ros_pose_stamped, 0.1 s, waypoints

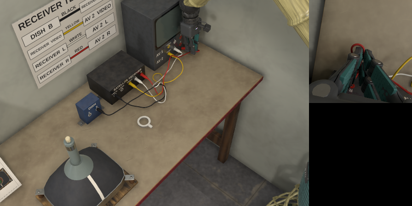R 665 -570 54, -7 3 -100, 43 90 0, 6. Base. Camera 465 620 1119, 20 -61 -77, -96 -27 -3
pose: {position: {x: 0.6646, y: -0.5698, z: 0.0540}, orientation: {x: -0.222, y: -0.974, z: -0.008, w: 0.038}}
gripper: {position: 0.0058}
base: {forward: 0.0000, left: 0.0000, turn_left: 0.000}

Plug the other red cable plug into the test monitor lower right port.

pose: {position: {x: 0.6652, y: -0.5712, z: 0.0540}, orientation: {x: -0.224, y: -0.974, z: -0.008, w: 0.033}}
gripper: {position: 0.0002}
base: {forward: 0.0003, left: 0.0000, turn_left: 0.000}
